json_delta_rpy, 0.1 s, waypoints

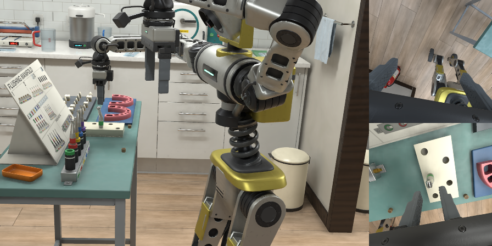R 353 -494 140, 0 0 -100, -26 -97 0, 30. L 338 272 389, 0 0 -100, 0 -100 0, 110. Base. Camera 595 1270 626, -30 -91 -30, -95 30 5

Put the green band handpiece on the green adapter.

{"right": {"position": {"x": 0.0, "y": 0.0, "z": -30.0}, "rotation": {"roll": 0.0, "pitch": 0.0, "yaw": -0.1}}, "left": {"position": {"x": 0.7, "y": -0.7, "z": -0.3}}, "base": {"forward": 0.0, "left": 0.0, "turn_left": -0.1}}
